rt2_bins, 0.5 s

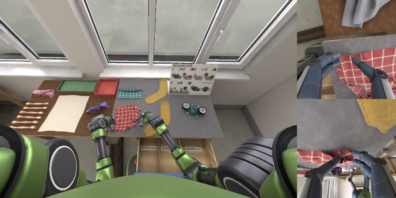R 424 85 798, 2 64 -77, -100 3 0, 27, tips 0 -23 145, 12 21 147, -12 22 146. L 381 295 798, 0 0 -100, 98 -20 0, 27, tips 0 23 145, 12 -21 146, -12 -22 146. Base. Head 0 57. Camera 101 1 1651, 54 0 -84, 0 -100 0

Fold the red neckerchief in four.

0 128 127 129 128 128 128 201 128 128 128 128 128 128 128 128 128 128 128 129 128 128 128 199 128 128 128 128 128 128 128 128 128 128 128 128 128 128
